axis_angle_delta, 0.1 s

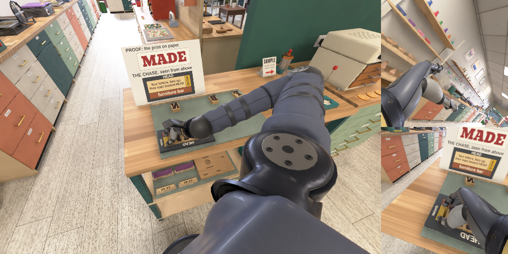R 438 -296 42, 31 37 -88, 83 -55 6, 16, tips 16 25 124, 15 68 125, 7 45 63, -10 43 56, -22 42 51. L 532 252 321, 90 -41 13, -35 -88 -33, 96, tips 15 12 123, 21 -106 124, 4 -106 125, -13 -107 122, -28 -104 102. Base. Head -49 47. Camera 103 -61 542, 45 -52 -73, -76 -65 0

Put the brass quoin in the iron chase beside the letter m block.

right position: 0.0 0.0 0.1; gripper: 1.8; thumb: 0.0 -0.2 0.0; index: 0.1 0.2 0.0; middle: 0.0 0.0 0.0; ring: 0.0 0.0 0.0; little: 0.1 -0.1 0.1
left position: 0.0 0.0 0.0
base: 0.0 0.0 0.0
head: 0.2 0.0
